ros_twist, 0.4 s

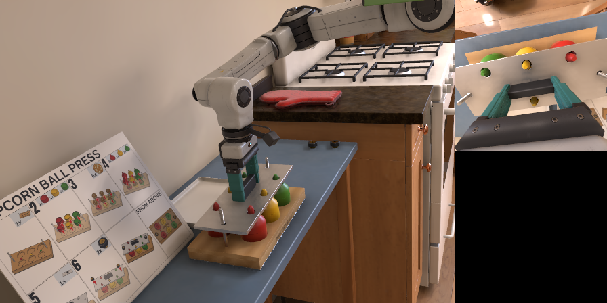R 750 121 109, 0 -3 -100, 10 99 -3, 80. Base. Camera 388 1077 598, 36 -86 -36, -93 -33 -14

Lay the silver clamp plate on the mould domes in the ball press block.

twist: {linear: {x: 0.000, y: -0.001, z: -0.011}, angular: {x: 0.05, y: -0.02, z: -0.01}}
gripper: {position: 0.070}
cmd_vel: {linear: {x: 0.000, y: 0.000}, angular: {z: 0.000}}
